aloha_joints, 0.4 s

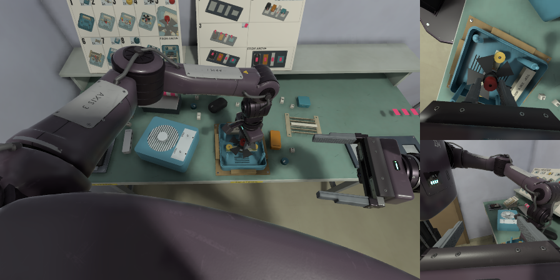R joints -44 68 43 132 -54 54 -139, 310 -168 362, -4 98 -21, 100 5 4, 110. L joints 80 3 -102 69 -75 -5 100, 489 -28 90, 0 0 -100, 82 57 0, 35. Torso joints 807. Base. Camera 120 14 701, 49 12 -86, 24 -97 0
[1.399, 0.054, -1.781, 1.196, -1.303, -0.085, 1.754, 0.32, -0.774, 1.184, 0.755, 2.301, -0.938, 0.944, -2.420, 1.00, 0.807, 0.000, 0.000, 0.000]

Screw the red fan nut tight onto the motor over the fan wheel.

[1.340, 0.061, -1.691, 1.171, -1.356, -0.165, 2.547, 0.26, -0.774, 1.185, 0.754, 2.300, -0.937, 0.944, -2.422, 1.00, 0.808, 0.000, 0.000, 0.000]
